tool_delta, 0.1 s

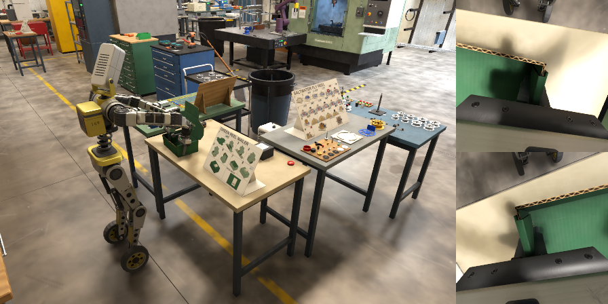R -321 1095 1981, -16 98 -11, -56 0 83, 9. L -459 1096 2172, -16 98 -11, -56 0 83, 9. Base. Camera 1120, 0 48 88, 100 0 0

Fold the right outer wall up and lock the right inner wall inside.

R501500502500502500491 L500500502500502500491 B500500500
